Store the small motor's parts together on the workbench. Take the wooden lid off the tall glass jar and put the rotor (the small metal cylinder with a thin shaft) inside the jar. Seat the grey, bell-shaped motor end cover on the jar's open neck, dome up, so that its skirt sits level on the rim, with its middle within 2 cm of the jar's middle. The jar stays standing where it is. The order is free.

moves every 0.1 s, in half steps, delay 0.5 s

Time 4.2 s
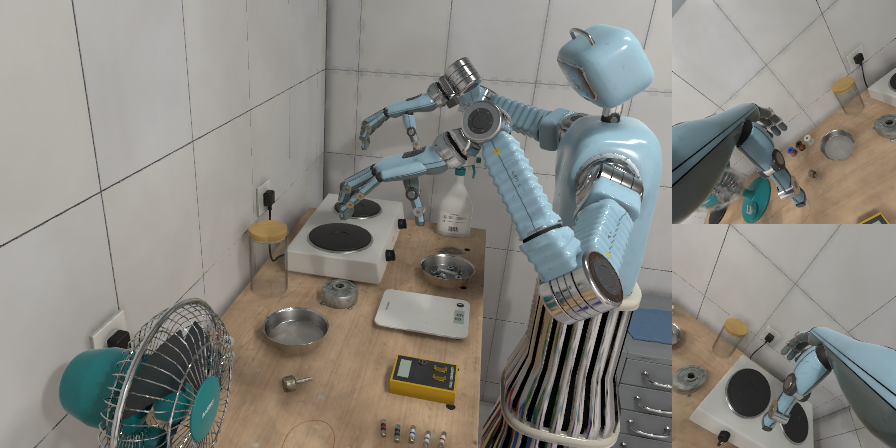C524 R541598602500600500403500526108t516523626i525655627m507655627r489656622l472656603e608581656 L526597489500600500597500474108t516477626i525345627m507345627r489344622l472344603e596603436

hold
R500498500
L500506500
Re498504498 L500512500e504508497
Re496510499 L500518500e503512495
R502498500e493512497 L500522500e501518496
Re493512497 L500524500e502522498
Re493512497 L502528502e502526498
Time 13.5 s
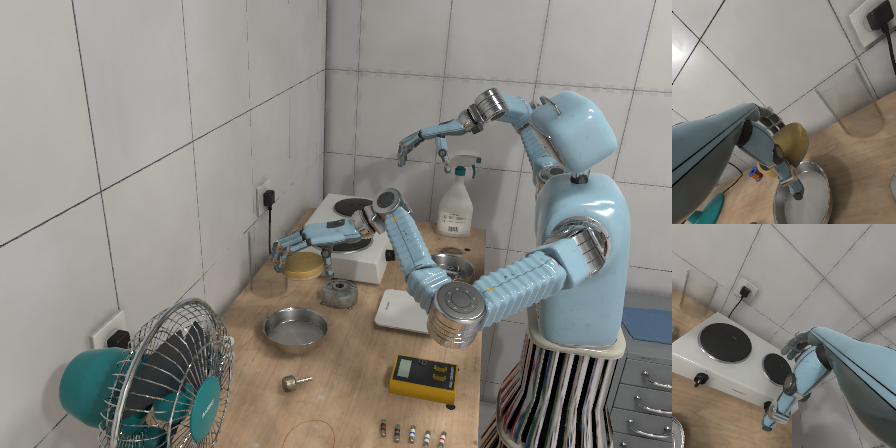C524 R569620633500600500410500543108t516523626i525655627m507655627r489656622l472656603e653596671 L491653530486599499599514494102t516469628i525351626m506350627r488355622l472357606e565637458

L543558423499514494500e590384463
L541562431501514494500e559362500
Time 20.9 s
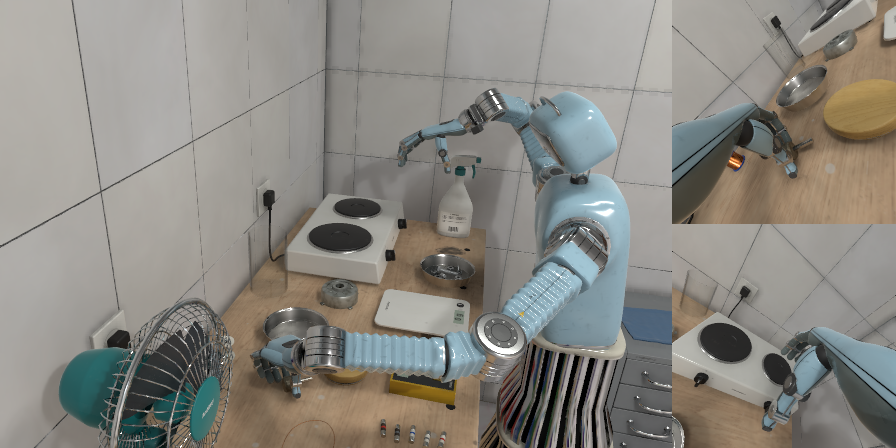C524 R569620632500600500410500543108t516523626i525655627m507655627r489656622l472656603e653596671 L483685478500600500553500415034t516438627i525389627m506388627r488389622l473386606e573642451

Li499506499
Lt501488497i499510498m500506499r500503500l500504500
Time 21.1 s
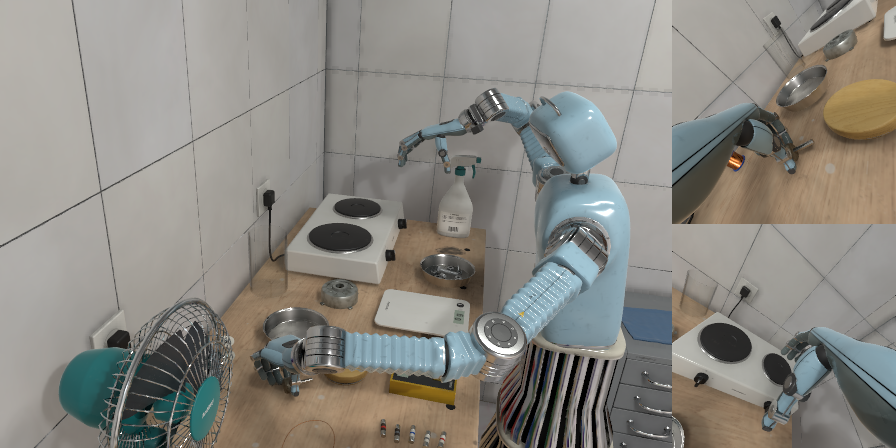C524 R569620632500600500410500543108t516523626i525655627m507655627r489656622l472656603e653596671 L483685478500600500553500415027t516435628i525391628m506392628r488393622l472389606e573642451

L500496502m500507499
L501476504
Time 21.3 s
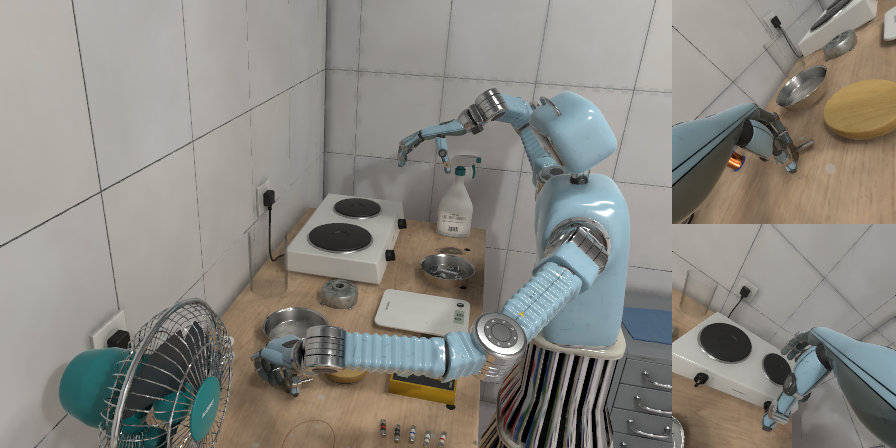C524 R569620632500600500410500543108t516523626i525655627m507655627r489656622l472656603e653596671 L483685478500600500553500415028t516436628i525392627m506391627r488395622l472392606e573642451

L499452510500500502500
L493438537499498506500
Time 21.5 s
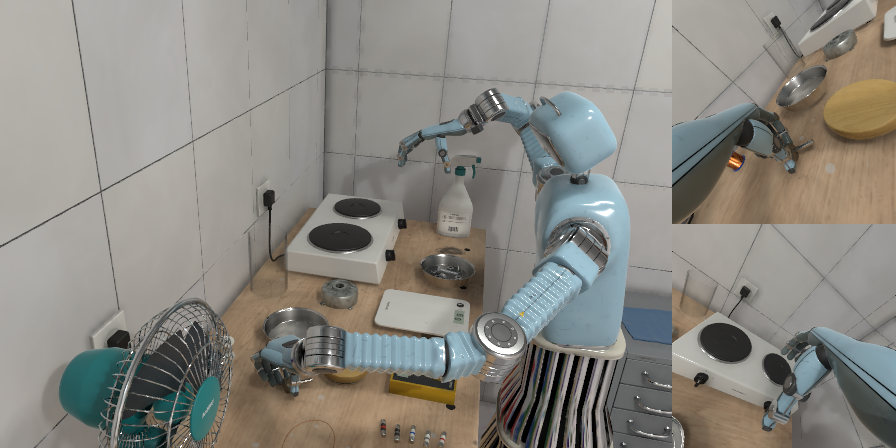C524 R569620632500600500410500543108t516523626i525655627m507655627r489656622l472656603e653596671 L483685478500600500553500415026t516434627i525392628m506391627r488396622l472393606e573642451

L488438568499496508500
L484442587499496508500t502490497i499508499m500505499e496478501
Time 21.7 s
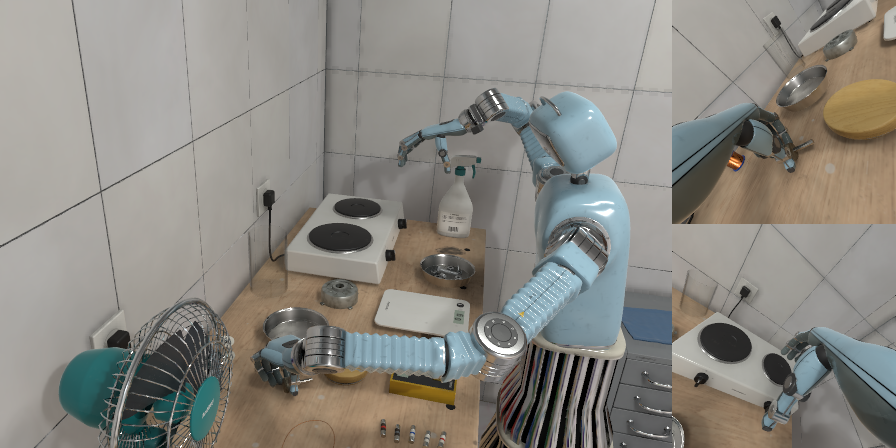C524 R569620632500600500410500543108t516523626i525655627m507655627r489656622l472656603e653596671 L483685478500600500553500415026t516433627i525392628m506391627r488397622l472395606e573642451

L483444593497496510500e489480508
L483446595500496512500e484488514
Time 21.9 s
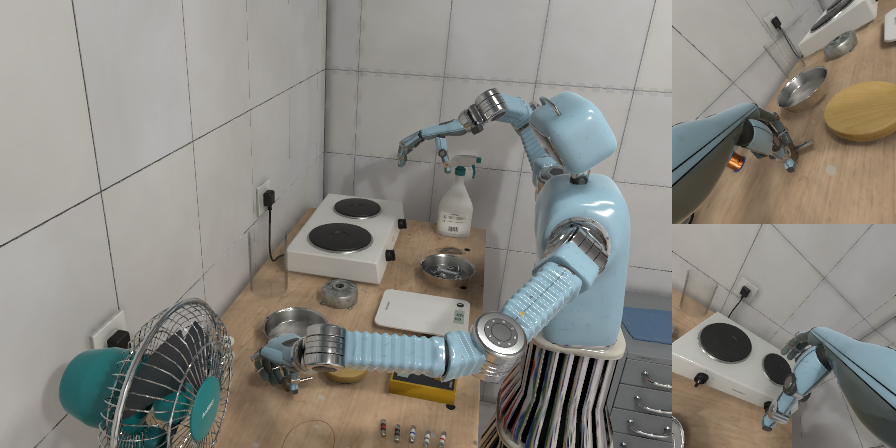C524 R569620632500600500410500543108t516523626i525655627m507655627r489656622l472656603e653596671 L483682479500600500553500415025t516433629i525392628m506391628r488399622l472396606e573641451

L484450597500496512500i499509498
L483452595500496512500
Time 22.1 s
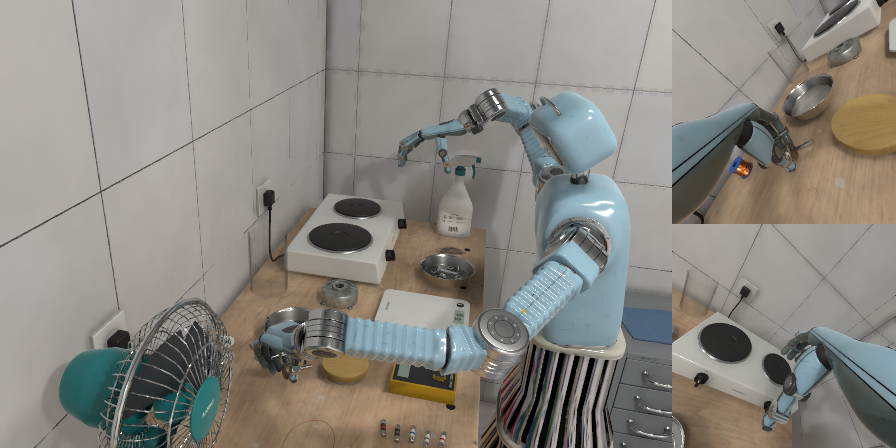C524 R569620632500600500410500543108t516523626i525655627m507655627r489656622l472656603e653596671 L482675484497600499554501416025t516433628i525393627m506392627r488399622l472396606e573639450

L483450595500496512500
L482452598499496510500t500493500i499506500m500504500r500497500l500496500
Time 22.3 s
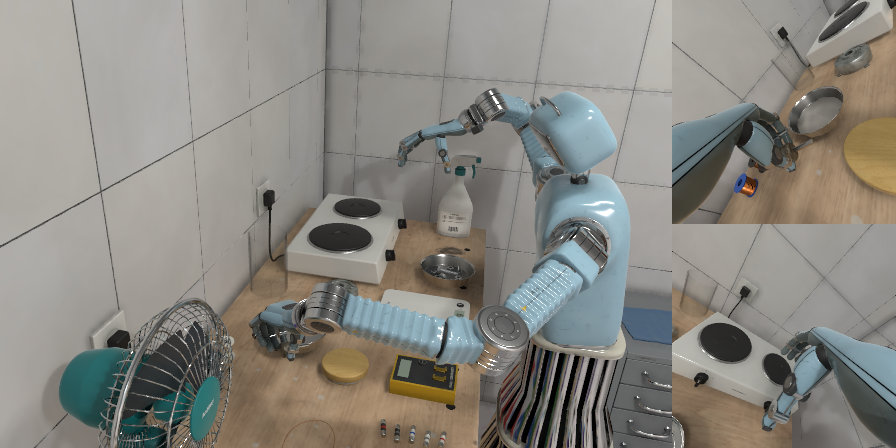C524 R569620633500600500410500543108t516523626i525655627m507655627r489656622l472656603e653596671 L479669494494600498556501417025t516434628i525392628m506392627r488399622l472396606e571636451

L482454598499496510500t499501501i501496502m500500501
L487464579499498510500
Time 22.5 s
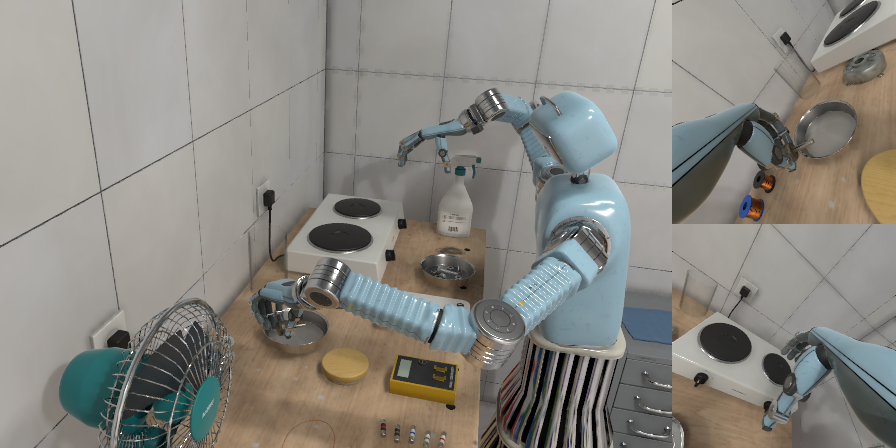C524 R569620633500600500410500543108t516523626i525655627m507655627r489656622l472656603e653596671 L477663504490599497557504418025t516434628i525392628m506392627r488399622l472397606e569635453

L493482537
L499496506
